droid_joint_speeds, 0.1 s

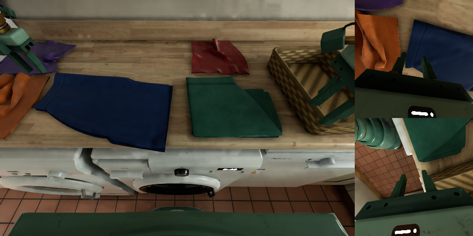R joints 117 75 -88 133 154 -127 22, 334 -308 1089, -1 0 -100, 99 -12 -1, 41. L joints 96 55 -80 59 127 -120 41, 561 483 1018, 0 -2 -100, -7 -100 2, 40. Torso joints 315. Base. Head 0 56. Camera 146 0 1339, 56 0 -83, 0 -100 0

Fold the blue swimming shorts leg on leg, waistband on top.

[0.00, 0.00, 0.00, 0.00, 0.00, 0.00, 0.00, 0.63, -0.22, 0.02, 0.04, 0.03, -0.12, 0.27, -0.14, 0.63, 0.000, 0.000, 0.000, 0.00, 0.00, 0.00]
